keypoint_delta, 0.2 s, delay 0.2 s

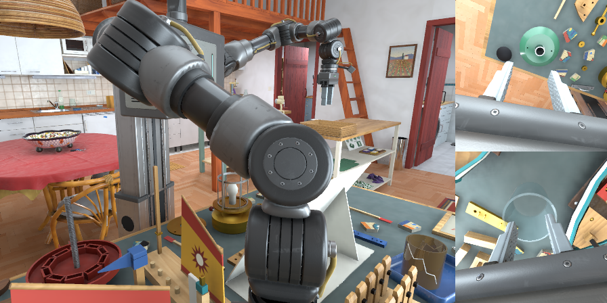R 55 365 251, -1 100 0, -100 -1 3, 42. L 418 88 1215, 0 100 0, -62 0 -78, 52. Base. Camera 490, 0 24 97, 100 0 0

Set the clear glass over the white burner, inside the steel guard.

R501534501501500499501500499 L500500500500500500500500500 B500500500
